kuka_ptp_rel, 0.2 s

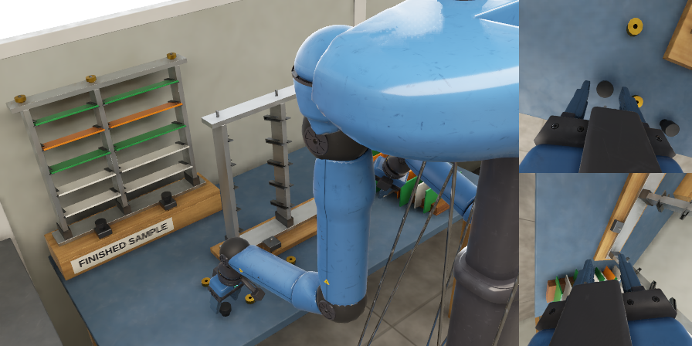R joints 3 -23 128 0 -70 -127, 417 -234 202, 58 -3 -81, 68 56 47, 46. L joints 10 -8 94 0 -66 -1, 454 278 50, 34 5 -94, 15 -99 0, 56. Torso joints 679. Base. Camera -483 733 1074, 72 -46 -52, -58 -81 -7

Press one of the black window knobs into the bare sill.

L: PTP_REL {A1 -0.18, A2 0.37, A3 -2.14, A4 -0.06, A5 1.78, A6 0.18}
